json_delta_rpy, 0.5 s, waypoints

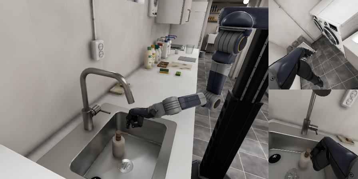R 368 -565 218, 26 -33 -91, -30 -92 25, 0, tips 23 47 82, 17 52 126, 6 44 78, -10 40 69, -23 38 65. L 457 -1 572, 0 0 -100, -100 0 0, 96, tips 15 12 123, 21 -106 124, 4 -106 125, -13 -107 122, -28 -104 102. Camera 874 -354 705, -83 -32 -46, -38 92 4

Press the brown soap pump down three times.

{"right": {"position": {"x": -1.3, "y": -35.1, "z": -12.7}, "rotation": {"roll": -0.9, "pitch": 8.2, "yaw": 0.6}, "thumb": {"thumb_x": -2.4, "thumb_y": -2.7, "thumb_z": -0.9}, "index": {"index_x": 1.0, "index_y": -3.5, "index_z": -0.8}, "middle": {"middle_x": -0.2, "middle_y": -0.1, "middle_z": -3.4}, "ring": {"ring_x": -0.1, "ring_y": 0.1, "ring_z": -2.5}, "little": {"little_x": 0.4, "little_y": 0.5, "little_z": -4.5}}, "left": {"position": {"x": 0.1, "y": 0.0, "z": -0.1}, "rotation": {"roll": 0.0, "pitch": -0.1, "yaw": 0.0}}}
